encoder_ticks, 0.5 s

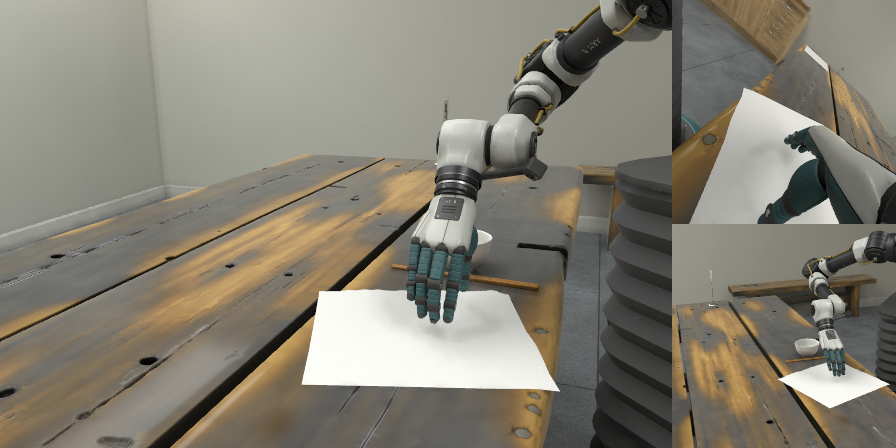R joints -37 64 138 43 -40 -1, 293 -255 31, 1 1 -100, 72 70 2, 96, tips 15 -12 123, 21 106 124, 4 106 125, -13 107 122, -28 104 102. Torso joints 272. Camera 728 406 354, -36 -90 -27, -93 38 -2
1622,2775,3623,2537,1593,2035,96,15,-12,123,21,106,124,4,106,125,-13,107,122,-28,104,102,272

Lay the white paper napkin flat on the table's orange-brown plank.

1660,2690,3615,2559,1528,1955,96,15,-12,123,21,106,124,4,106,125,-13,107,122,-28,104,102,272
